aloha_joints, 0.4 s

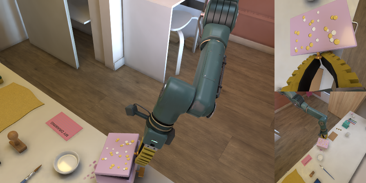R joints -19 12 30 35 -17 -62 87, 520 52 100, 35 -16 -92, -84 -49 -23, 4. Torso joints 461. Camera 822 270 703, -58 -45 -68, -62 78 1
[-0.329, 0.210, 0.528, 0.619, -0.300, -1.081, 1.512, 0.04, 0.461]

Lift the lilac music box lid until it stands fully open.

[-0.265, 0.168, 0.648, 0.701, -0.263, -1.218, 1.396, 0.07, 0.461]
